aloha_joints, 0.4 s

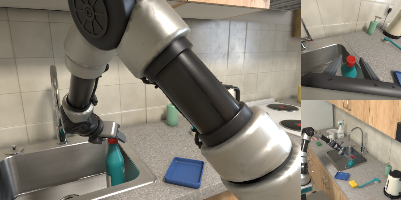R joints -53 35 -33 106 -63 35 118, 624 89 82, 65 -50 -57, -61 -80 0, 70. Torso joints 157. Camera -97 255 392, 89 -40 -22, -41 -91 -2
[-0.930, 0.612, -0.573, 1.848, -1.104, 0.613, 2.059, 0.55, 0.157]

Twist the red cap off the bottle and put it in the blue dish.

[-0.706, 0.548, -0.379, 1.731, -0.768, 0.679, 1.730, 0.55, 0.157]
